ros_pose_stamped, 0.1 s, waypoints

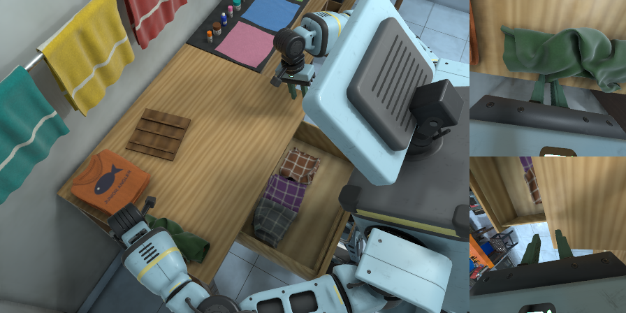R 442 -240 888, -31 1 -95, 95 0 -31, 30. L 620 395 814, 1 0 -100, -100 6 -1, 13. Base. Camera 263 494 1811, 24 -41 -88, -87 -48 -2
right_pose: {position: {x: 0.4418, y: -0.2397, z: 0.8876}, orientation: {x: -0.699, y: -0.697, z: 0.109, w: 0.115}}
right_gripper: {position: 0.0302}
left_pose: {position: {x: 0.6196, y: 0.3953, z: 0.8136}, orientation: {x: -0.685, y: 0.729, z: -0.003, w: 0.000}}
left_gripper: {position: 0.0131}
base: {forward: 0.0000, left: 0.0000, turn_left: 0.000}

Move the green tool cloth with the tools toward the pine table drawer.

right_pose: {position: {x: 0.4428, y: -0.2404, z: 0.8873}, orientation: {x: -0.700, y: -0.696, z: 0.110, w: 0.115}}
left_pose: {position: {x: 0.6195, y: 0.3952, z: 0.8136}, orientation: {x: -0.688, y: 0.726, z: -0.003, w: 0.000}}
left_gripper: {position: 0.0066}
base: {forward: -0.0003, left: 0.0000, turn_left: 0.000}
